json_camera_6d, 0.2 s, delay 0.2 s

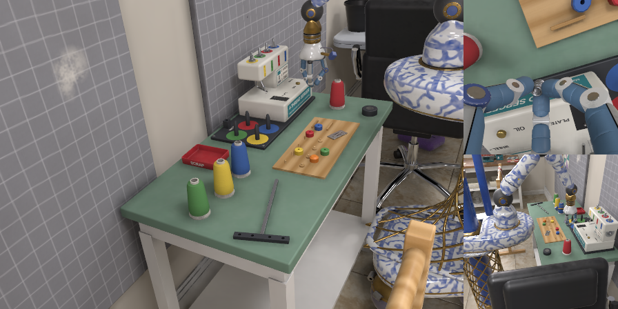R 290 -260 1573, 9 86 50, -98 17 -12, 7, tips 0 -17 146, 8 5 146, -7 5 146. Base. Camera 1470, -10 -86 -50
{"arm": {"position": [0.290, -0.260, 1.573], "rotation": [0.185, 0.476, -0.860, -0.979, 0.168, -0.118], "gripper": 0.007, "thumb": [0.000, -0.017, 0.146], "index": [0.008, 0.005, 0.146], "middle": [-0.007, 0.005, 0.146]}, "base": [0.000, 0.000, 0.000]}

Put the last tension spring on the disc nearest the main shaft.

{"arm": {"position": [0.246, -0.347, 1.609], "rotation": [0.310, 0.447, -0.839, -0.947, 0.229, -0.227], "gripper": 0.000, "thumb": [0.000, -0.012, 0.144], "index": [0.003, 0.002, 0.143], "middle": [-0.001, 0.001, 0.143]}, "base": [0.000, 0.000, 0.000]}
